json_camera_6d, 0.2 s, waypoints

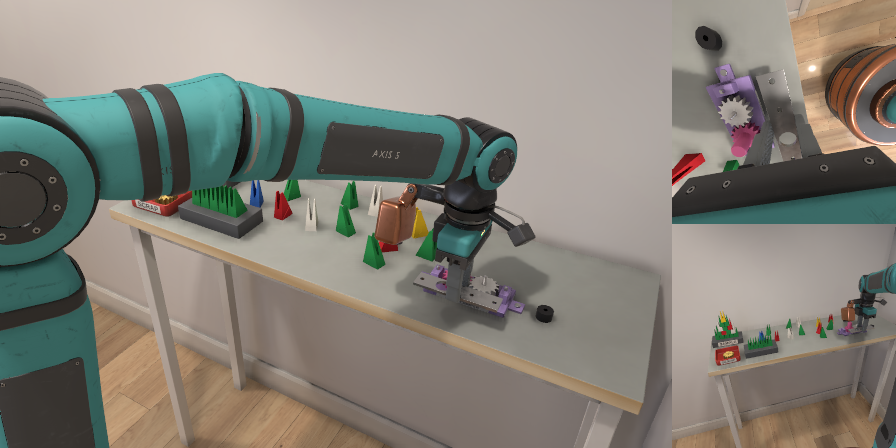R 190 97 849, 1 86 52, -52 44 -73, 31. Camera 587, -1 -86 -52
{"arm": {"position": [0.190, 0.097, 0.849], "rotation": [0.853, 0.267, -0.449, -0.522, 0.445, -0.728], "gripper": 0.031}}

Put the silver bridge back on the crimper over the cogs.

{"arm": {"position": [0.207, 0.060, 0.860], "rotation": [0.855, 0.265, -0.446, -0.519, 0.445, -0.730], "gripper": 0.020}}
